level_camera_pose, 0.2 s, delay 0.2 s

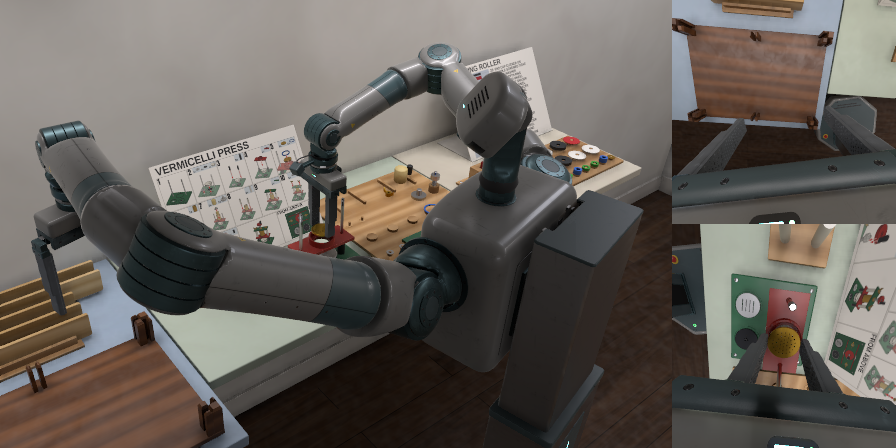R -9 959 1426, 1 100 0, -60 0 80, 53. L -383 739 905, 0 100 0, 64 0 77, 128. Base. Camera 1080, 1 56 83, 100 -3 0
R498740607501600500440500580053 L404685476500600500564500577128 B500500500

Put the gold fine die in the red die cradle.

R498743607501600500440500580047
